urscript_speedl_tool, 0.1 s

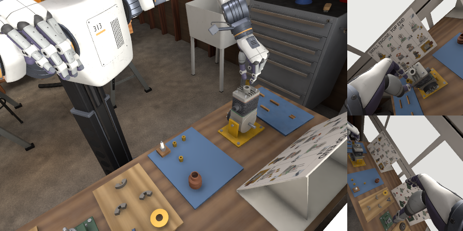R -239 173 363, 0 100 0, 91 0 -41, 96, tips 15 -12 123, 21 106 124, 4 106 125, -13 107 122, -28 104 102. L 211 442 655, 0 100 1, -52 -1 86, 9, tips 16 -30 124, 15 -62 126, 7 -45 62, -10 -41 56, -22 -41 51. Base. Camera 668, -7 67 74, 99 10 0

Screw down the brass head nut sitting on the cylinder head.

speedl(in_tool([0.000, 0.000, 0.000, 0.00, 0.00, 0.00]), a=5) # right
rq_move(0) # right
set_thumb([0.000, 0.000, 0.000]) # right
set_index([0.000, 0.000, 0.000]) # right
set_middle([0.000, 0.000, 0.000]) # right
set_ring([0.000, 0.000, 0.000]) # right
set_little([0.000, 0.000, 0.000]) # right
speedl(in_tool([-0.004, -0.006, -0.003, -0.02, 0.00, -1.63]), a=5) # left
rq_move(230) # left
set_thumb([0.000, 0.000, 0.000]) # left
set_index([0.000, 0.000, 0.000]) # left
set_middle([0.000, 0.012, 0.023]) # left
set_ring([0.001, 0.007, 0.041]) # left
set_little([0.001, 0.024, 0.023]) # left
set_base([0.000, 0.000, 0.00])
